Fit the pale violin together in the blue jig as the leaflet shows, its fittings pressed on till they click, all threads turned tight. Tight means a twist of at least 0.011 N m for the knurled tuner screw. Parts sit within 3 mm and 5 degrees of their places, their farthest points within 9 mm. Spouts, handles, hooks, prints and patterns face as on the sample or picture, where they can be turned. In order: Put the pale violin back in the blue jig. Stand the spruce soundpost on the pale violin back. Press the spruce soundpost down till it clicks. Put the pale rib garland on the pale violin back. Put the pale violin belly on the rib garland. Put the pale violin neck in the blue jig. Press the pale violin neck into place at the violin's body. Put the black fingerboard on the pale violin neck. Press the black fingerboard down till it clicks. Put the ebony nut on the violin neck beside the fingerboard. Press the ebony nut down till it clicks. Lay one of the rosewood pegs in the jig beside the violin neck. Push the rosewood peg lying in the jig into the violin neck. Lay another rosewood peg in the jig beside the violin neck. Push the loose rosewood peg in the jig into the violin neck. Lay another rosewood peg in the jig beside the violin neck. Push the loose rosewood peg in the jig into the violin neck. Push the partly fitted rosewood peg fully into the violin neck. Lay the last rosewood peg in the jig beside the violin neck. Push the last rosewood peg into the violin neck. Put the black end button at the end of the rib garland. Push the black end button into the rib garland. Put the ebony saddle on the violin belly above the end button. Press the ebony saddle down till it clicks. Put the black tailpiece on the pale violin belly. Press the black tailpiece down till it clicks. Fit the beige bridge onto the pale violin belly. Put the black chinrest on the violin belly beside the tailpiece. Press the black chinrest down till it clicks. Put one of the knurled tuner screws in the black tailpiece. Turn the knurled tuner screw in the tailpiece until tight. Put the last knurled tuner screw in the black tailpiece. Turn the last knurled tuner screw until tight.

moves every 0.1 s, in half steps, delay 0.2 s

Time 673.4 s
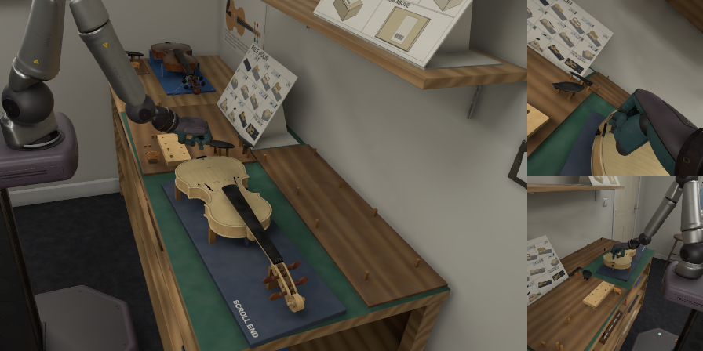C531 R464662548525594523584467543000t521544581i517548625m506544574r490540566l477539560e400543500

Rt495453539i503546500m499544546l501500500
Rt496448523i505539497m501557535
Rt498466505i505526495m501545514
Rt499484498i504512497m501524502
hold
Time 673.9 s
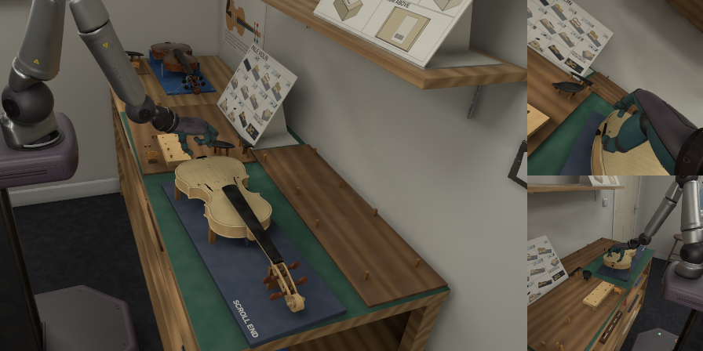C531 R464662548525594523584467543083t516497625i520598627m506592626r490540566l478539560e400543500

Rm500503500
R500498500t500511501i501492501m500493499
R505494509499500502500t500516501i500485501m500488499
R514486524497500503500t500514501i500486501m500489500
R526480547495500506500t500512500i500489500m500487500
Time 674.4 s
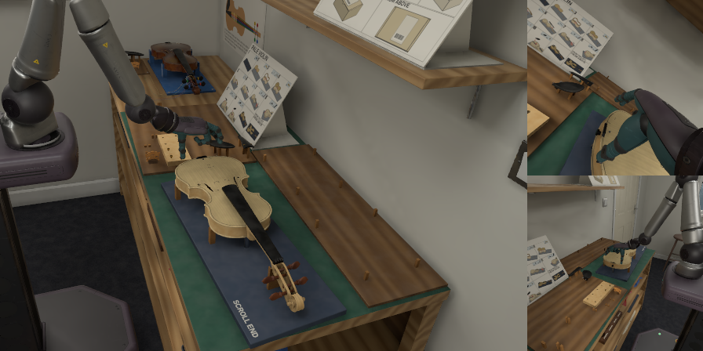C531 R464662548525594523584467543091t515495624i524600626m506602625r490540566l478539560e400543500

R537476569492500509500t500513500i500489500m500488500
R553478594487500513500t500513500i500490500m500488500
R562482611486500514500t500511500i500489500m500488500
R567488624485498516500t500503500i500498500
R570494630486498517500t500503499i500497499m500498499r500500499l501500499
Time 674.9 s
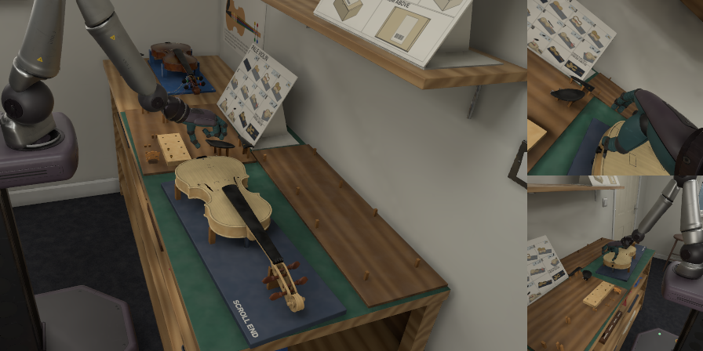C531 R472659559520596518586474544050t515516625i524580626m506582625r490540566l478539560e401543510

R570500630485498516500t500502500i500496500m500496500
R570508630485500516500t500502500i500496500m500499500
R565526627486500514500t500505500i500496500m500496500r500500497l500500498
R560546617487500513500t500501500i500499500m500499500r500500501l500500501
R550564597490498510500t500505499i500497499m500497499r500500499l500500499
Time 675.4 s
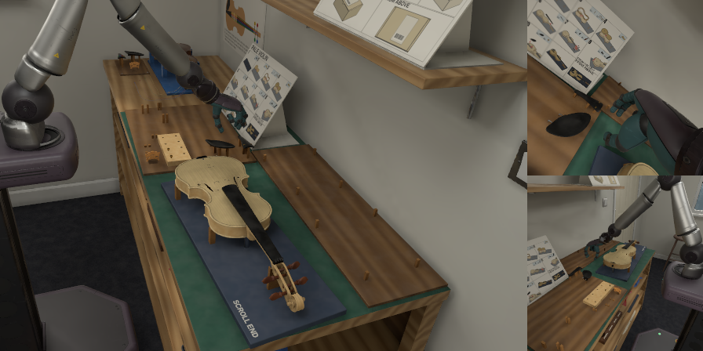C531 R486660584507599508588490547038t515521624i524573626m506574625r490540565l479539559e407549536

R539570573491498508500t500499500i501500500m500499500r500500502l500500501
R527562550493500505500i500501500
R516548531
R509530515
hold
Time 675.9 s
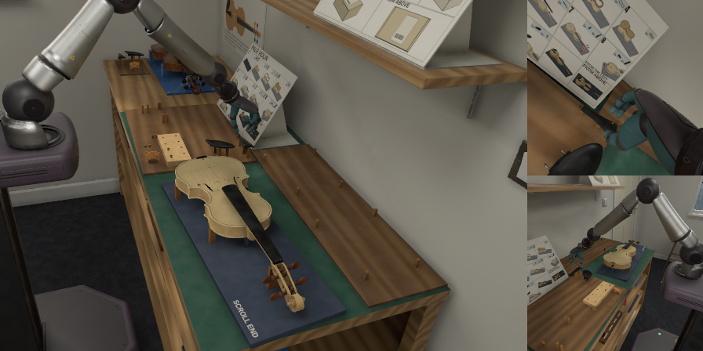C531 R495672601500600501588500548035t515522624i524572625m506572625r490540566l479539559e414562553

R501504498
hold
hold
Ri500499500
hold
hold
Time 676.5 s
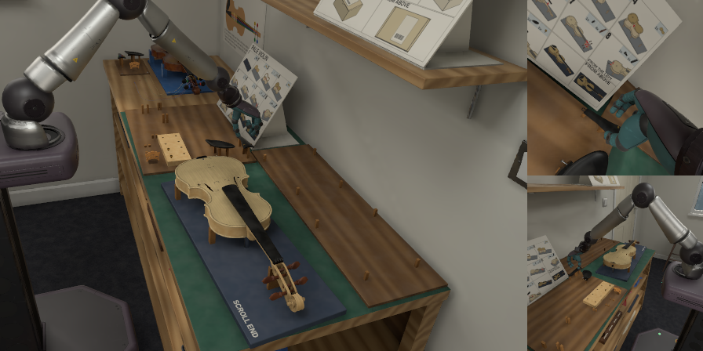C531 R495675602500600500588500547035t515522624i524572625m506572625r490540566l479539560e415564554

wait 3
R500498497
hold
hold
R500506497
R501514498499502502500
R503526500
R503534500
R501532498
R500528497
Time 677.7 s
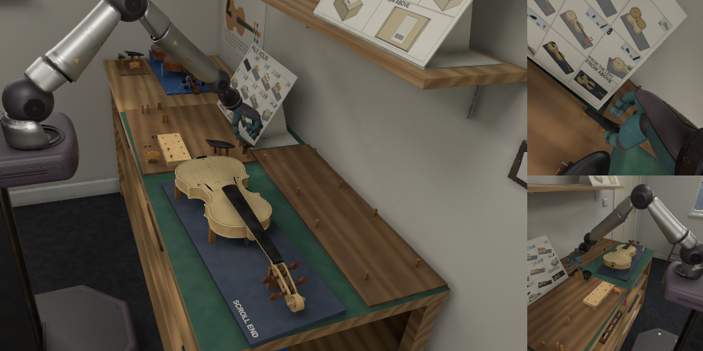C531 R496678602499600500588501547035t515522624i524572625m506572625r490540566l479539560e416566555

R500516497
R498508499
hold
hold
Rt500504500i500496500m500496500
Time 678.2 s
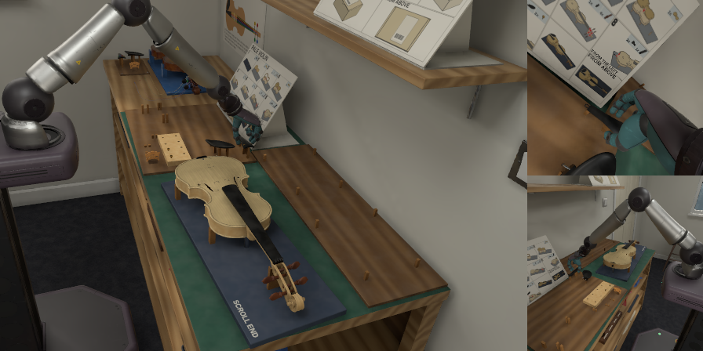C531 R496682603500600500588501547035t515522624i524572625m506572625r490540566l479539560e417569556

hold
Rt500504500i500495500m500496500
Rt500504500i500496500m500496500
Rt500504500i500495500m500496500
R500498497t500504500i500495500m500496500
Rt500499500i500501500m500496500
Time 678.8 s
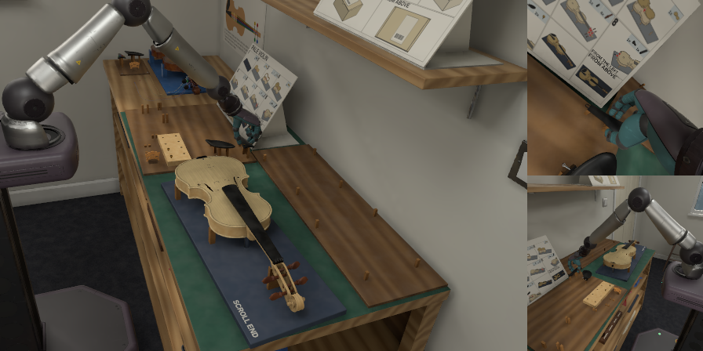C531 R496682603500600500588501547024t515527624i524566625m506566625r490540566l479539560e417569556

Rt500503499i500499499m500499499r500500499
Rt500506498i500498499r500500497l500501498
Ri500497499l501500497
Rt500505499m500498500r500500497l501500497
Rr500500497l501500498
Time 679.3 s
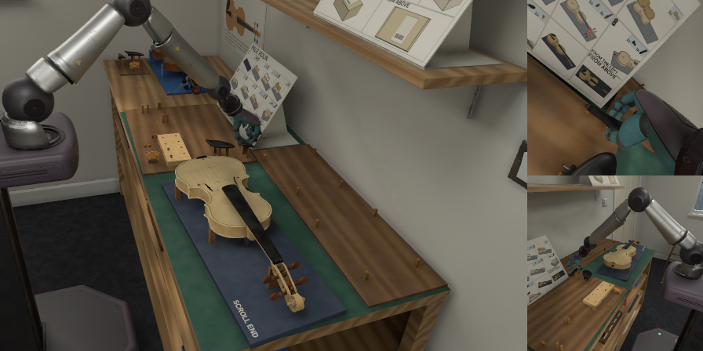C531 R496682603500600500588501547022t515528624i524565625m506565625r490540564l478539558e418569556

Ri499497500r500501498l500501498
Rt501505499r500501498
hold
R500496497
R500486497
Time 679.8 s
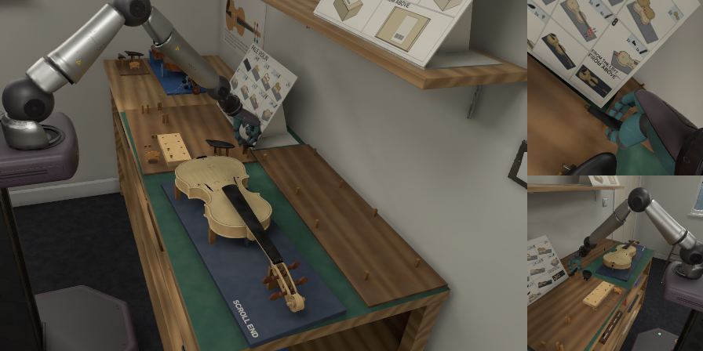C531 R496682603500600500588501547022t515528624i524564626m506565625r490541561l479540555e418569556

R498470496
R494446482
R486424466
R481406441502498501500
R471400418502496501500
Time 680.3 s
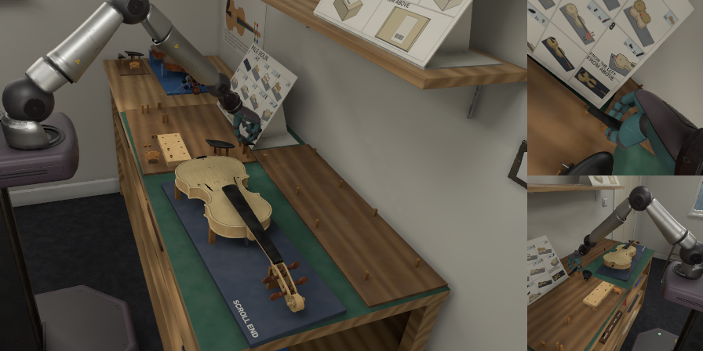C531 R496677601500600500588501547022t515528624i524564626m506565625r490541560l479540555e415564553

R466410396500494500500
R457426381500494500500
R454454368500494500500
R451474360500492500500
R450488357500492500500
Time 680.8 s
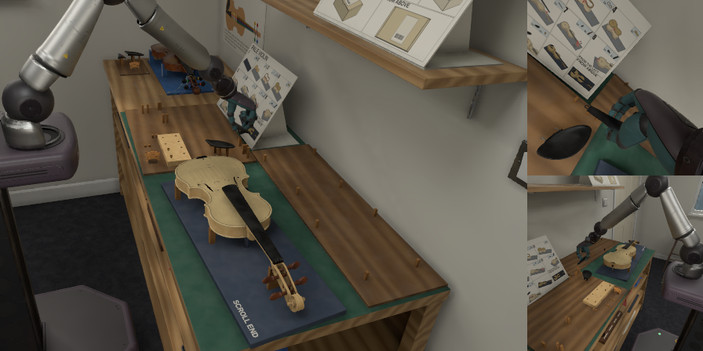C531 R490660584500600500587500549022t515528624i524564626m506565625r490541560l479540555e408549533

R449494356500492500500
R449498356500492500500
R450502357500492500500
R454508368
R459514385501494498500
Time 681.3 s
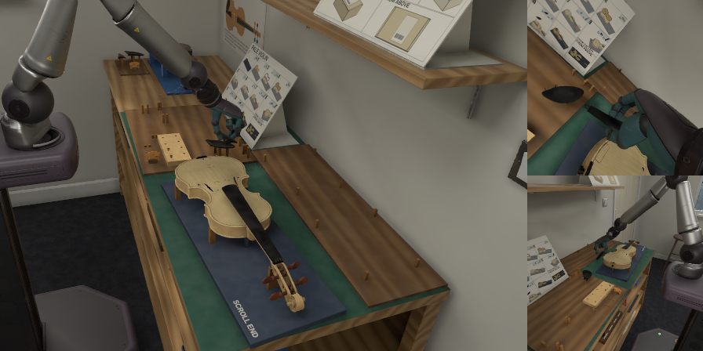C531 R480658556500600500584500554022t515528624i524564626m506565625r490541560l479540555e402544506

R469520411
R477520436
R486514463
R492506481
hold
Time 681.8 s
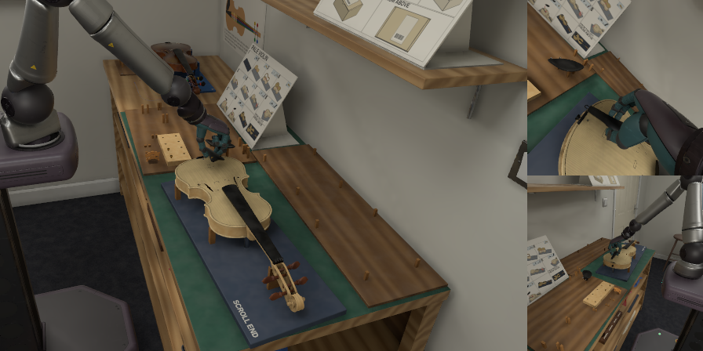C531 R473661536501600501583499556022t515528624i524564626m506565625r490541560l479540555e399546488

hold
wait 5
R497500500
R496500502
hold
hold
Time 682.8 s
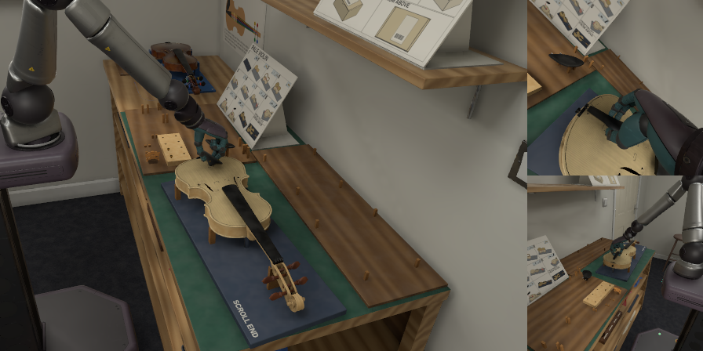C531 R473662535501600501583499556022t515528624i524564626m506565625r490541560l479540555e399546487

hold
R496504499501500496500
R496510499502500494500
R494516498503500490500
R493518499503500490500
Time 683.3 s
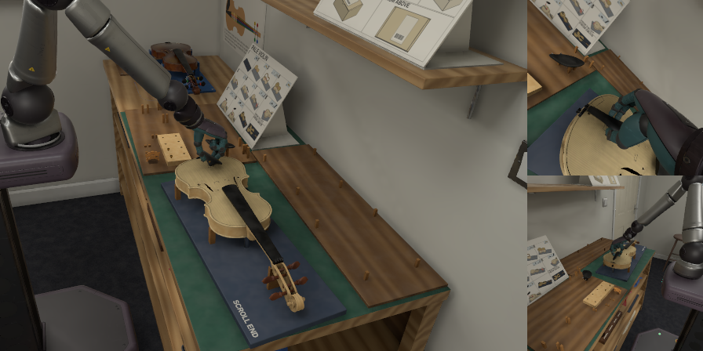C531 R472663535502600501583498556022t515528624i524564626m506565625r490541560l479540555e399546487

R494516498
R496512499
hold
hold
hold
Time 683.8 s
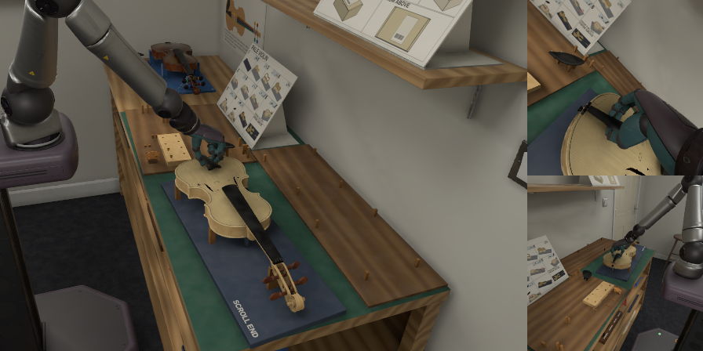C531 R472666535506600502582493556022t515528624i524564626m506565625r490541560l479540555e401549483

hold
hold
R498502499
R498504499
hold
Rt501503500i500498499m500498499
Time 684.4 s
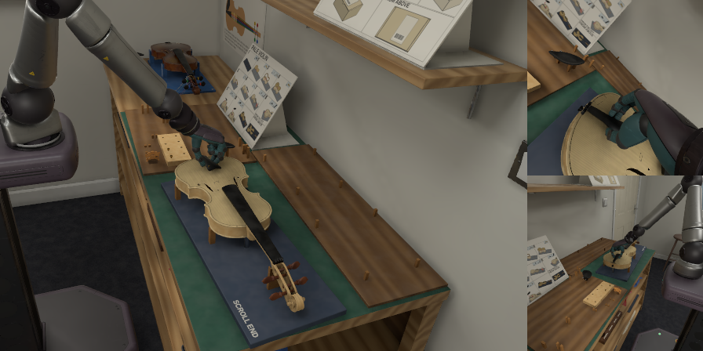C531 R472666535506600502582493556022t515528624i524564626m506565625r490541560l479540555e401549483

Rt500501500i500499500m500499500
Rt500499500i500501500m500501500
Rt500496500i500503500m500504500
Ri500503500
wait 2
Rt500497500
Rt500496500
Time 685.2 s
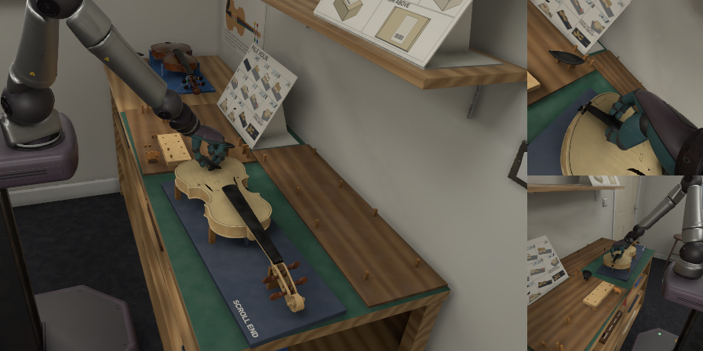C531 R472666535506600502582493556028t515526623i524568626m506569625r490541560l479540555e401549483

hold
Rt500496501
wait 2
R497490500
R497480500
R497464500t500499500i500502500r500500501
R498454499t500502500r500500502l500500502
R497452497i500501500l500499503
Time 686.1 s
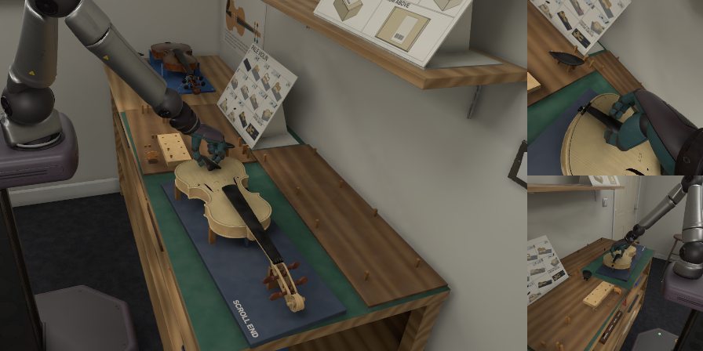C531 R472664535506600502582493556031t515522624i524568626m506569625r490541561l479540555e399548484

R498458499r500500502
R497472500r500500502l500499502
R497484500r500500502l500500502
Rr500500502
Rr500500502
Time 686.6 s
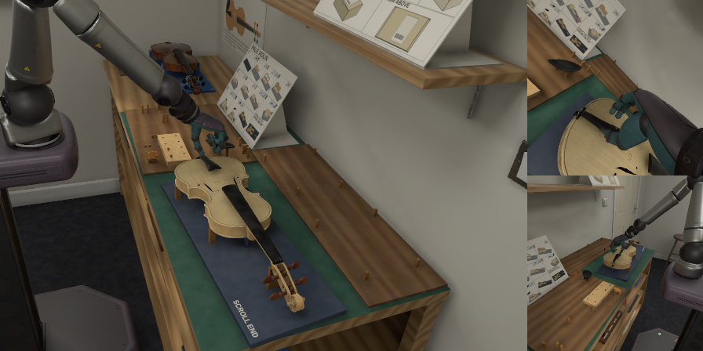C531 R472657535506600502582493556030t515524624i524570626m506569625r490540564l478539559e393545485

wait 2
Rt504502500i500504500m500501500
Rt528515497i502522500m500512503r500499505l501500501
Rt547535485i503546492m500534503r498509534l500500516
Rt545552469i502562475m499564490r494551553l493522540
Rt518559458i501546475m498562480r493595530l482564536
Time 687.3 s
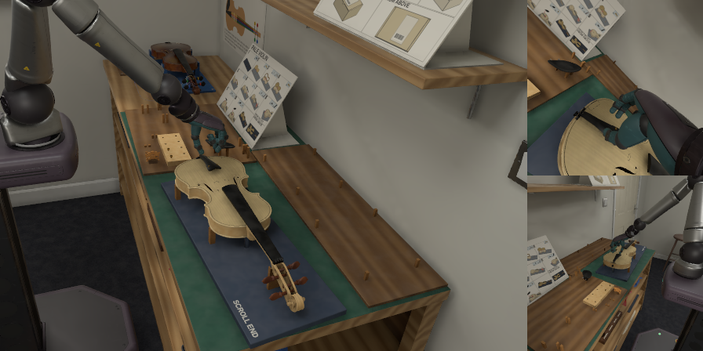C531 R472657535506600502582493556033t534532624i525585626m506577628r490539570l479539561e393544485

Rt492548463i500522484m498544476r495587499l478580506
Rt486525481i500509492l487556486
Rt491506497i499500500m500505495
Rt498492507i493478517m499479514r500495504l501503497
Rt495479512i490446528m499431518r502457516l503479513
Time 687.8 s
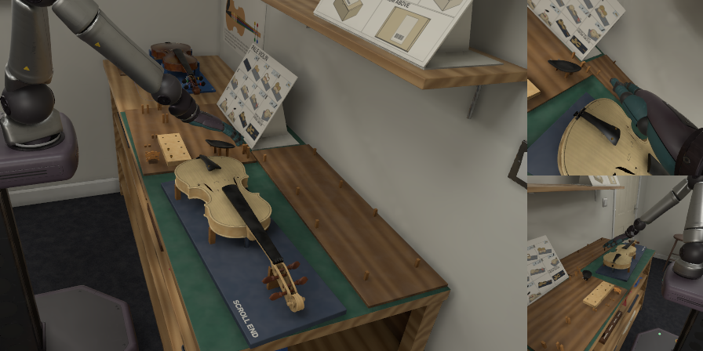C531 R472657535506600502582493556029t559602575i527642599m504651605r483638605l458618590e393544485

Rt484466511i493421520m501403485r505414497l511442512
Rt471458501i498430505m503423457r506417460l517425481
Rt472464495i501460497m502466458r505452451l514446461
Rt483479494l510481463
Rt491490496i500497499m500498493
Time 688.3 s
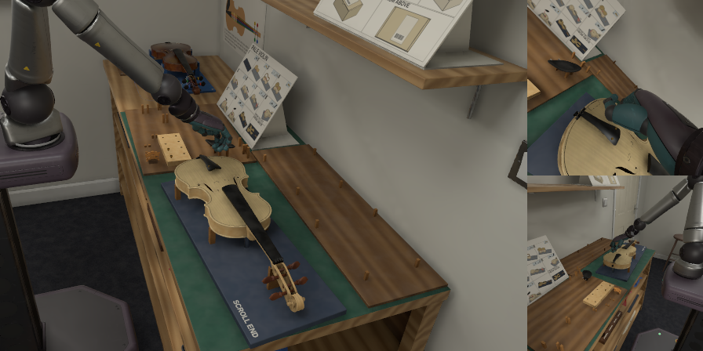C531 R472657535506600502582493556000t536561587i517555626m505546589r489544588l472546587e393544485

Rt495497496m500500495r500500494l501500494
R500500497504502495500
R499504494509504492500t499500498l500500499
R498508490517508488500
R497512487524510483500
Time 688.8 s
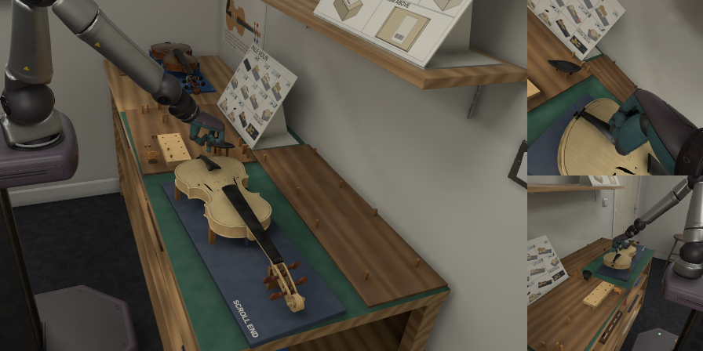C531 R472657535507600503583492556000t522544582i517546624m506544575r490540567l478539560e393545483

R498516486529512480500
R500518484529512477500i500502501
R500520487526510480500
R499520492
R497518497t499500499
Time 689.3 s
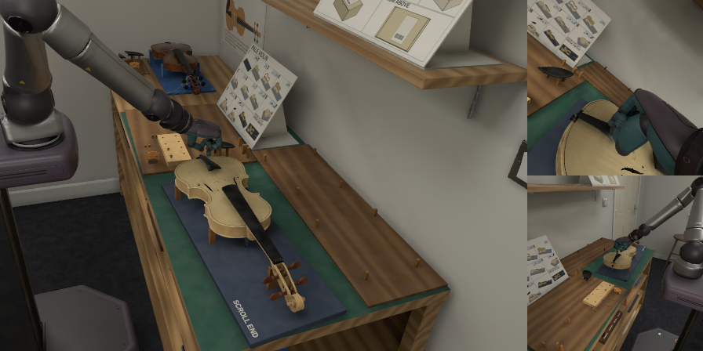C531 R472660533520596518584474547000t522544581i518547624m506544575r490540566l478539560e394559461

R497512500
R497506500501500498500
hold
hold
hold
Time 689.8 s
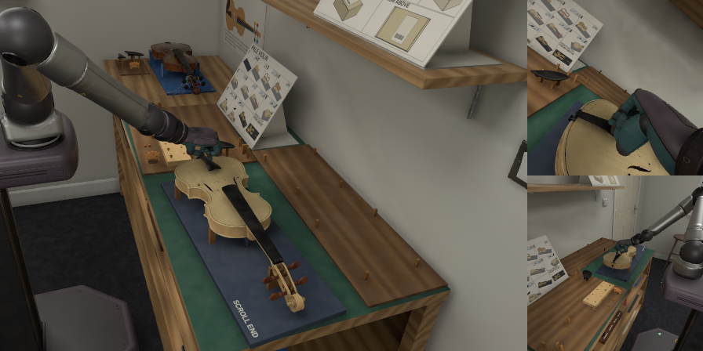C531 R472663533524594523584468544000t521544580i518548625m506544575r490540566l478539560e395565456

R497504503
R499508504
R499512504
R499512502
R497512500
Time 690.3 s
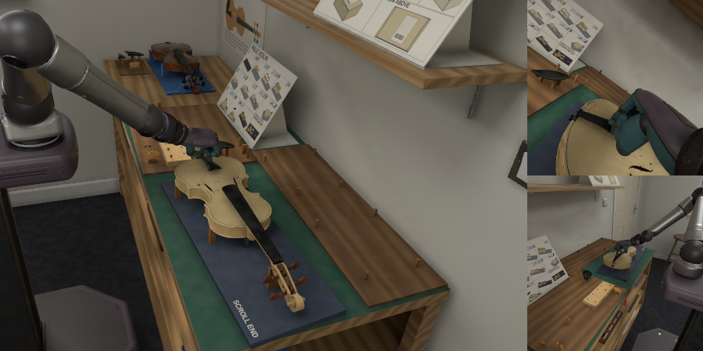C531 R473664533525594523584467544000t521544580i518548625m506544575r490540566l478539560e396565456

R497516500
R497518500i499500500
R499522502
R500524500
R500526500
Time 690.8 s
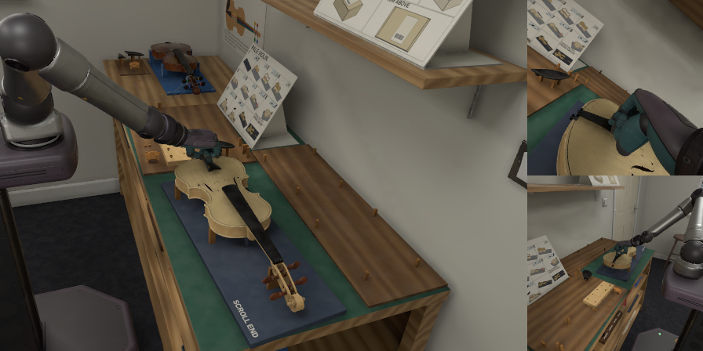C531 R472664533525594523583467544000t521544580i517548625m506544575r490540566l478539560e397566455

hold
hold
R500526500
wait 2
R500520500
R500514500
R500506500
R500496500
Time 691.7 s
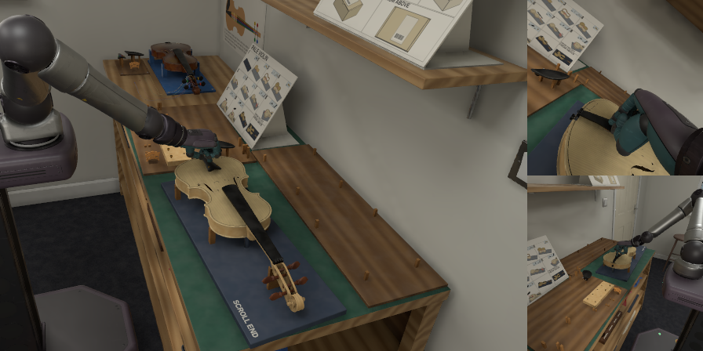C531 R472664533526594523583466544000t521544580i517549625m506544575r490540566l478539560e397567455

R500482500i500498499
R500468500
R500460500
R497462500
R497474500
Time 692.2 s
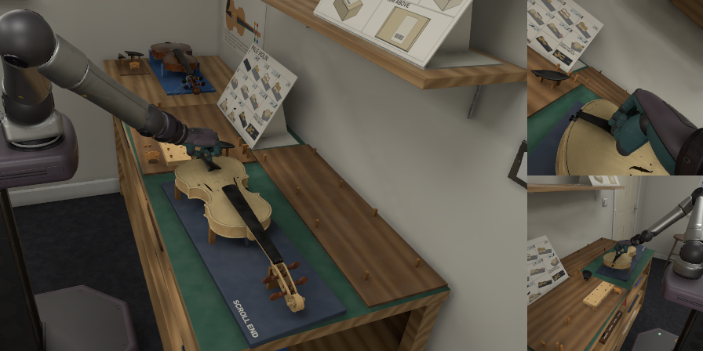C531 R473662533525594523584467544000t521544580i517546624m506544575r490540566l478539560e394563457

hold
hold
hold
hold
Rt500500502i500503501
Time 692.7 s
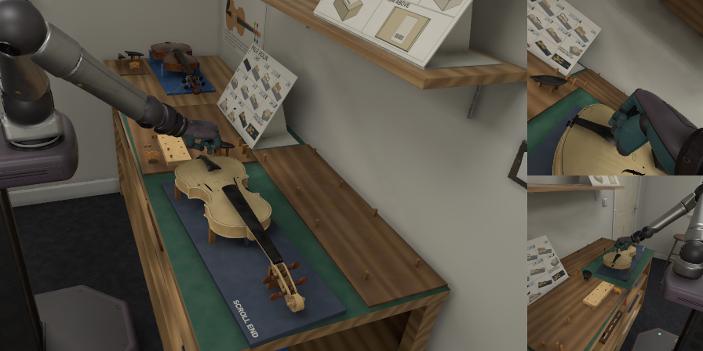C531 R472657533524594523584467544000t521544580i517547624m506544575r490540566l478539560e392560458

Rt499498518i499517505m500500511
Rt497481538i501538505m499510532
Rt496458540i504546501m499539546
Rt496449523i505538497m501559536l501500500
Rt498466506i506523496m501545516
Rt499482497m501527501
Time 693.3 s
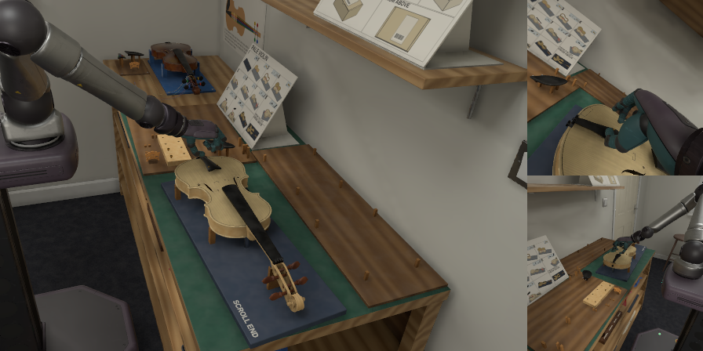C531 R472658533524594523584467544067t516506626i520596627m505580624r490540566l478539560e392561458

Ri502504499
Rm500505500
R496498502500502500500t500511501i500491501m500492500
R491494508500508500500t500518501i500485501m500487500
R482490516500516503500t500516501i500487500m500488500
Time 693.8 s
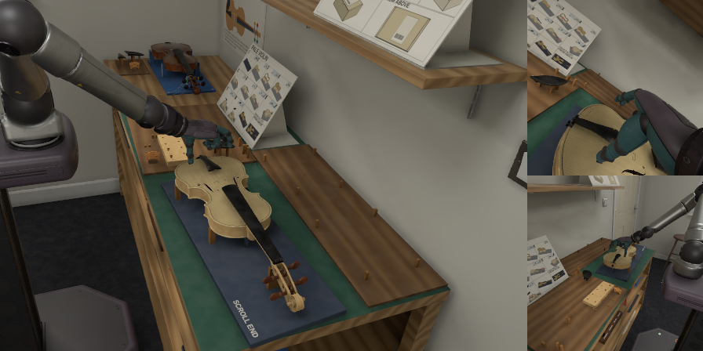C531 R472657533525594523584467544096t515491623i524603625m506604625r490540566l479539560e392560458

R467488528499528504500t500513500i500489500m500488500
R456486536499538507500t500515500i500488500m500488500e493420617
R449486541498546506500t500515500i500488500m500488500e488416639
R446488541498550506500t500512500i500488500m500488500e483426646
R446492541498550506500t500509500i500488500m500488500e481438641
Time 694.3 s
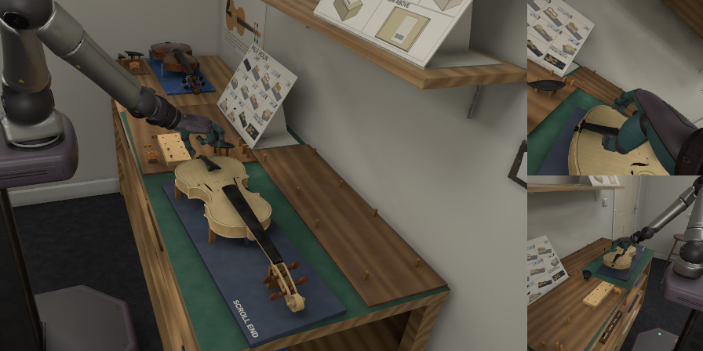C531 R466655538525595519592470527049t515517624i524580625m506583625r490540566l479539560e391548475

R447494540499550507500t500508500i500488500m500488500e482454627
R447496540499550507500t500507500i500494500m500488500e490468608
R446496541499550507500t500503500i500495500m500495500e501482585
R446498541499550507500t500499500i500499500m501500500
R445500540498552509500t500504499i499496499m500499499r500501498l500501499
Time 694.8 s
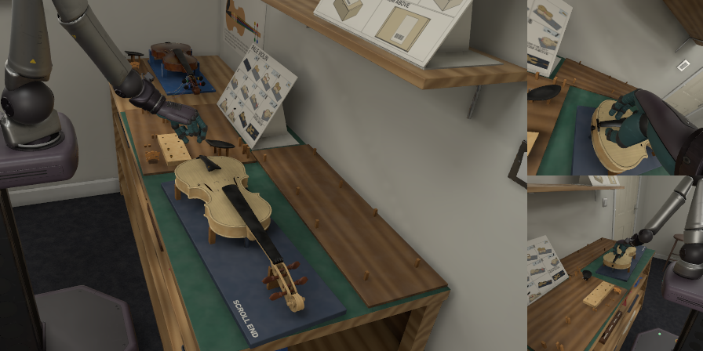C531 R457654547526596510596474494021t515529624i524566626m506565625r490540566l479539560e389539499

R445502540500552510500t499500500i500499500m500499500r500500499
R443502542500550510500t500504499i500497499m500497499r500500499
R443500542500550510500t500503499r500500497l501500498
R443500542498550509500t500499500i500501500m500501500r500500501l501499501
R443502542498550509500t500502500i500499500m500499500r500500501l501500500
